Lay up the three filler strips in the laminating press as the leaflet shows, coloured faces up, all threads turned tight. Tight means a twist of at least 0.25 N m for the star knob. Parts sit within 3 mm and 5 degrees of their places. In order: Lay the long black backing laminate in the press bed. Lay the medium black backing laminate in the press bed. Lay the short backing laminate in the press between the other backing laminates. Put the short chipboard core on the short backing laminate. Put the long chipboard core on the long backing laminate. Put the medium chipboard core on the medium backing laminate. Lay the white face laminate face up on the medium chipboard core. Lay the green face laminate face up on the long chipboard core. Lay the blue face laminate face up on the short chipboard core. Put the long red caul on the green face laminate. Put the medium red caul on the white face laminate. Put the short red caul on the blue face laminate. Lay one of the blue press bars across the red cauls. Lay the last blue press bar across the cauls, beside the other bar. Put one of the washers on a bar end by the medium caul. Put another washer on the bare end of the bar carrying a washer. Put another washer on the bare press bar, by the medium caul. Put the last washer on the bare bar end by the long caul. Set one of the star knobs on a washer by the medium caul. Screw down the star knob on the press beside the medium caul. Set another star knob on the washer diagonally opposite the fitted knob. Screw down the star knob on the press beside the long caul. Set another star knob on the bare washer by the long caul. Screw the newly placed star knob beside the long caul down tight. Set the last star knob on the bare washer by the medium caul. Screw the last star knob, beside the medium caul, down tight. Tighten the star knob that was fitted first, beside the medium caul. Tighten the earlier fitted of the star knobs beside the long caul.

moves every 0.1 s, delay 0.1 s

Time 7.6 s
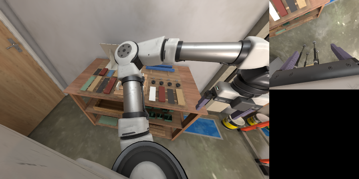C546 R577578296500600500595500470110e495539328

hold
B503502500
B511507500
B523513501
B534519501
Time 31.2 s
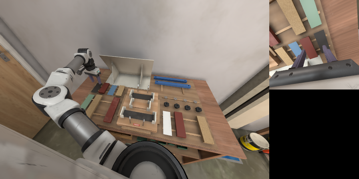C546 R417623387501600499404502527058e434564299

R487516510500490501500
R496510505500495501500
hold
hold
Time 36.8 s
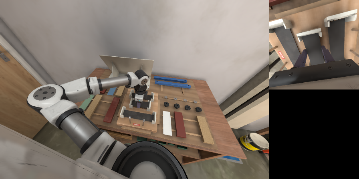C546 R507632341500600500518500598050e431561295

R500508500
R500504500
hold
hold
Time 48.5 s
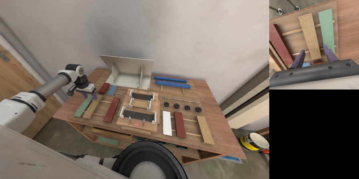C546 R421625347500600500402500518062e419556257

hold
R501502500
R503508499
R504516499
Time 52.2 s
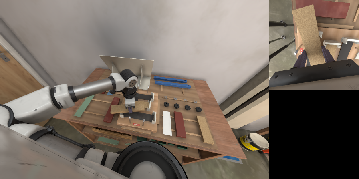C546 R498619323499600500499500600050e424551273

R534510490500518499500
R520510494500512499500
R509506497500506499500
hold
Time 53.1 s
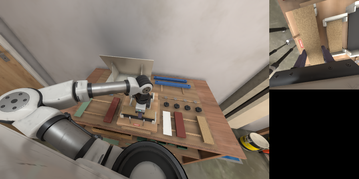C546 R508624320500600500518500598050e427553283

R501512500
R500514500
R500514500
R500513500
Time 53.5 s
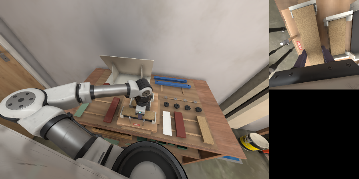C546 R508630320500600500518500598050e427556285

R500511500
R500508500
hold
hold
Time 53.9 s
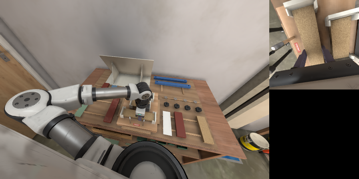C546 R508633320500600500518500598050e427557286

hold
R499500500500499500513
hold
R500500500
hold
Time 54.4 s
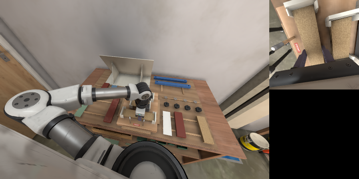C546 R508633320500600500518500598062e427557286

hold
hold
hold
R500489500
R500477500499501500500
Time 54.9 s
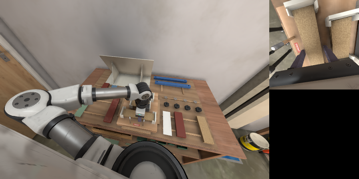C546 R508631320500600500518500598063e427556285

R502463500499506501500
R506454499500512500500
R518452497500518500500
R531455494500522500500
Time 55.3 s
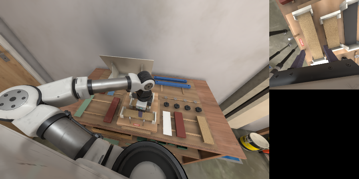C546 R512613320500600500534500594063e429549285

R545467492499524500500
R554481490499525500500e539499554
R559493489500525500500e546509560
R560501489500524500500e554506555
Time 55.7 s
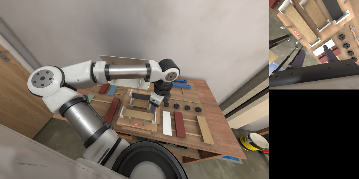C546 R534603316500600500565500576063e445547306

R560506488500524500500
R559509488500524499500
R558513489500524499500
R558516489500524499500
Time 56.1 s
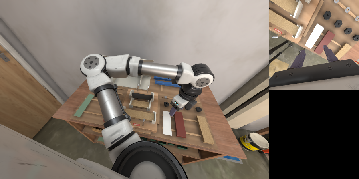C546 R560607311499600500588501547063e472548325

R558518489500524499500
R557520489500524499500
R556522489500524499500
R554522490500524499500
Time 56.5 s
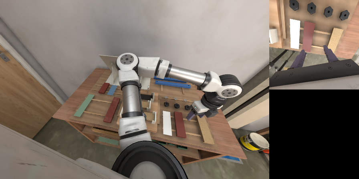C546 R585615307499600500599501513063e500553333

R549521491500522499500
R541520493500518499500
R529516495500513499500
R518512497500509499500
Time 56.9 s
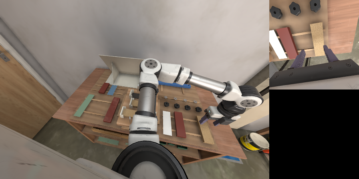C546 R603623304499600499599501485063e519559334

R509506499
hold
hold
hold
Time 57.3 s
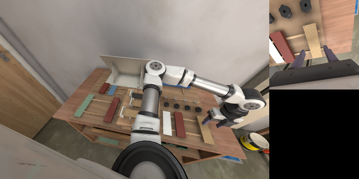C546 R605625303500600499598500482063e521560334

R500508501
R500517502501500500500
R500523502
R500525501
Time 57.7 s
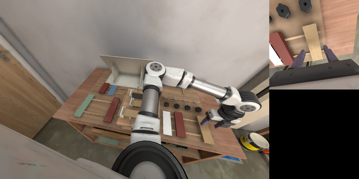C546 R605631304500600500598500481063e522563334

R500523500
R499519500
R500514500
R500510500
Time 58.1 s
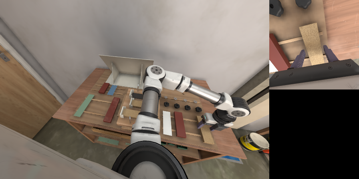C546 R605640304500600500598500481063e522567335

hold
hold
hold
R500500501500500500482
hold
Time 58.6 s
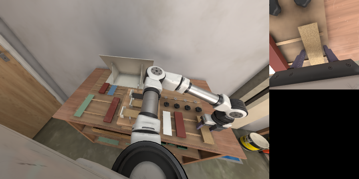C546 R605641304500600500598500481063e522567335

hold
hold
hold
hold
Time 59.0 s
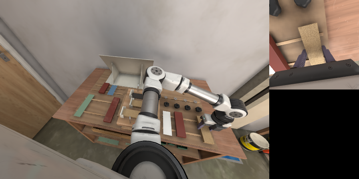C546 R605641304500600500598500481050e522567335

hold
hold
R500492499499500499500
R499483500499499499500
R493473505500495500500
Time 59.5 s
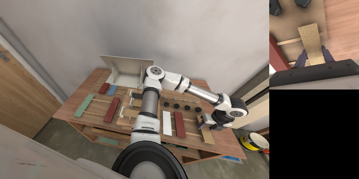C546 R605638304501600499598499482050e521566335

R483468511500490500500
R469472520500484500500
R457479528500478501500
R451485531499476501500
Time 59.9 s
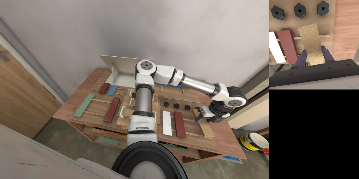C546 R592626312501600500600499506050e505559335

R450487531499476500500
R450490532500476500500
R449491532500476501500
R449493532500476501500
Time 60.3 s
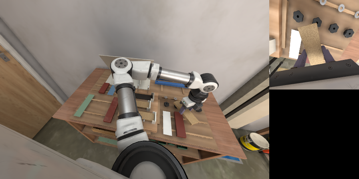C546 R570621326501600500591499541050e480555330

R450493533500476501500
R450495533500476501500
R449496533500475500500
R448497532500475500500
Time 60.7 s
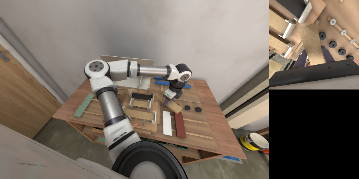C546 R547619340501600500570500572050e459554320

R449498533500476501500
R449501533500476501500
R450503532500476500500
R455505528500479500500
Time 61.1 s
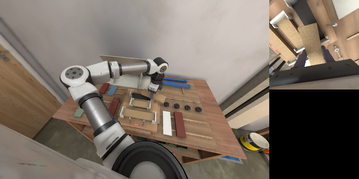C546 R524619353501600499539500592050e446554310

R463507524500482501500
R475509517500487501500
R486510510501492500500
R494506504501496500500
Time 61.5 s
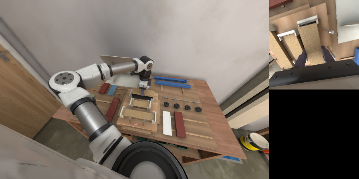C546 R512623361501600500519500598050e441556306

hold
R500500500
hold
R500501500
R500506500
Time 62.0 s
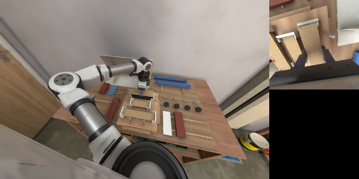C546 R512623361501600500518500598050e441556306

R499512500500500501500
R499516499
R500517499
R500515500
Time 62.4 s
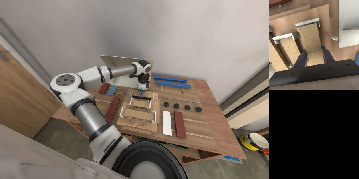C546 R512629361500600500518500598050e441559307

R500511500
R500506500
hold
hold
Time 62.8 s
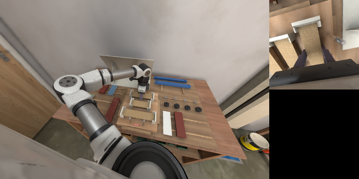C546 R512633361500600500518500598050e441560307

hold
R500499500500500500513
hold
hold
R500500500
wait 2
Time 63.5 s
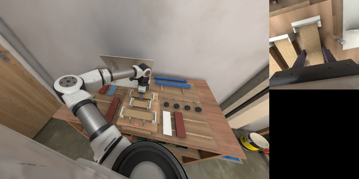C546 R512633361500600500518500598063e441560307

hold
hold
R500489500
R501477499500502499500
R506471492500509499500
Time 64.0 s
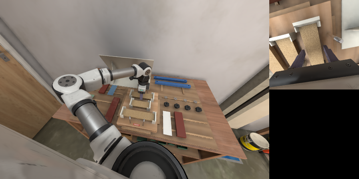C546 R512628361500600500519500598063e441558306

R513474483500516500500
R521482475500523501500
R526489469500529500500
R528494466500531500500
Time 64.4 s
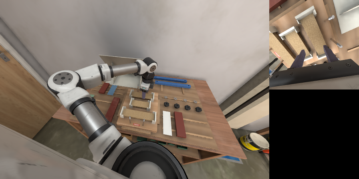C546 R520620351500600500550500586063e442554307

R528497465500531500500
R528498465499531500500
R529499465499530500500
R529501466500530500500
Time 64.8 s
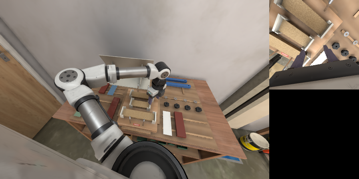C546 R533618336500600500584500554063e447555311

R528502466500531500500
R528504466499531500500
R527507466499530500500
R524511470500527500500
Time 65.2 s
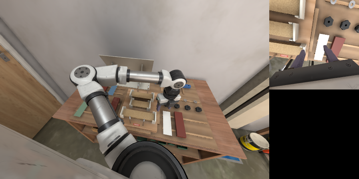C546 R546620321500600500599500510063e456556319

R520513476500523499500
R513513485499517499500
R506512493499511500500
R501507497500506500500
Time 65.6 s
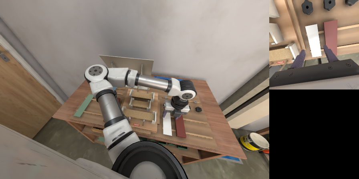C546 R552626314500600500599500483063e463560324

R500502499
hold
hold
R500508501
R500516501
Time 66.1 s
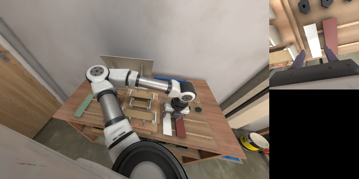C546 R552627314500600500598500481063e463561324

R500522501500499500500
R500524500
R500522500
R500519500
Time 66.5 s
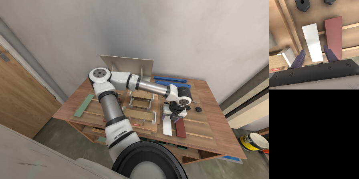C546 R552637314500600500598500482063e464566326

R500514500
R500509500
R500505500
hold
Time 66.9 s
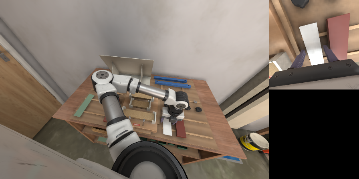C546 R552642314500600500598500482063e464568326

hold
hold
R500500500500500500483
hold
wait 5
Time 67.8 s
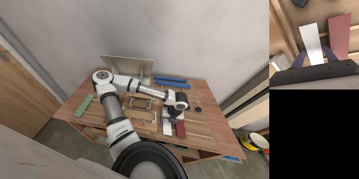C546 R552642314500600500598500482053e464568326

hold
hold
R500490500
R500480501501499501500
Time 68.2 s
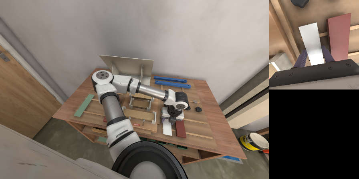C546 R552641314500600500598500482049e464567326

R499470503501493501500
R497464508500486500500
R491466520500478500500
R484472530500471500500
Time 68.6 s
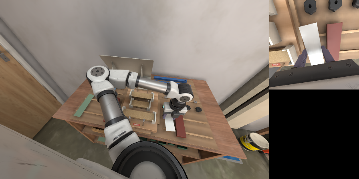C546 R550627318499600501600501502049e461559323

R479480536500469500500
R475486538500469500500
R472490539500469500500
R470493538500469500500
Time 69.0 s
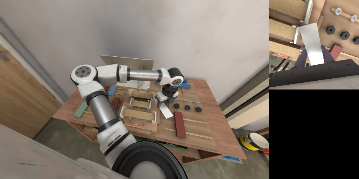C546 R539619334500600500588500548049e452555315

R469496537501469500500
R468499536501469500500
R467501535501469500500
R466503533500470500500
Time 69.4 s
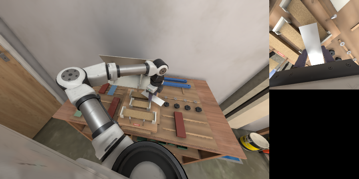C546 R525619350500600500556500583049e445554309

R469506529500472500500
R473508524501476500500
R481510516501482501500
R490510509500489500500
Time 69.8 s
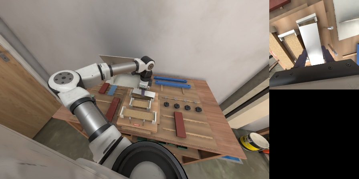C546 R513622360500600500523500597049e442555306

R497506504500495500500
R499502501
hold
hold
